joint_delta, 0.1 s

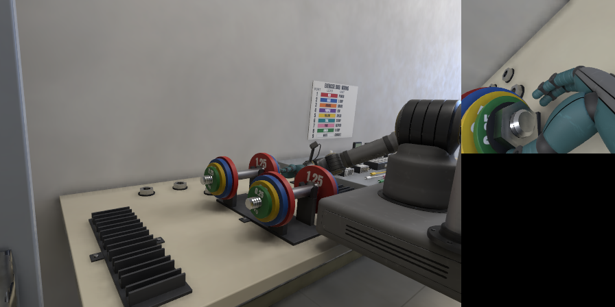R joints 84 88 60 108 11 32 -9, 475 18 80, -1 100 0, 90 1 -44, 64, tips 12 -2 104, 20 74 105, 6 75 105. Torso joints 575. Base. Camera -155 649 301, 80 -57 -18, -57 -82 4

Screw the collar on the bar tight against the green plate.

R503496501504501501501498t503503501i500500500m500500500 B500500500
